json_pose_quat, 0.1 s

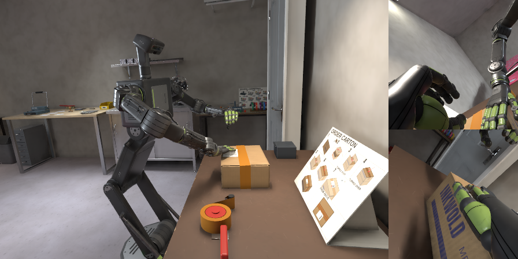R 418 10 66, 7 34 -94, 18 92 34, 30, tips 55 104 74, 26 144 96, 7 154 100, -18 146 96, -40 124 84. L 426 166 235, 21 -79 -58, -15 56 -82, 26, tips 15 -26 124, 21 -67 126, 4 -67 125, -13 -68 121, -28 -70 109. Base. Camera 742 -1088 528, -38 90 -23, 93 37 -7
{"right": {"position": [0.418, 0.010, 0.066], "rotation": [0.017, 0.094, 0.980, 0.173], "gripper": 0.030, "thumb": [0.055, 0.104, 0.074], "index": [0.026, 0.144, 0.096], "middle": [0.007, 0.154, 0.100], "ring": [-0.018, 0.146, 0.096], "little": [-0.040, 0.124, 0.084]}, "left": {"position": [0.426, 0.166, 0.235], "rotation": [0.059, -0.115, 0.880, -0.456], "gripper": 0.026, "thumb": [0.015, -0.026, 0.124], "index": [0.021, -0.067, 0.126], "middle": [0.004, -0.067, 0.125], "ring": [-0.013, -0.068, 0.121], "little": [-0.028, -0.070, 0.109]}, "base": [0.000, 0.000, 0.000]}

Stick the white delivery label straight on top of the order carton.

{"right": {"position": [0.415, 0.010, 0.063], "rotation": [0.012, 0.088, 0.983, 0.158], "gripper": 0.027, "index": [0.027, 0.143, 0.098], "middle": [0.007, 0.148, 0.107], "ring": [-0.017, 0.144, 0.098], "little": [-0.041, 0.125, 0.083]}, "left": {"position": [0.425, 0.170, 0.239], "gripper": 0.029, "thumb": [0.015, -0.020, 0.124], "index": [0.021, -0.073, 0.126], "middle": [0.004, -0.073, 0.125], "ring": [-0.013, -0.074, 0.121], "little": [-0.027, -0.075, 0.109]}}
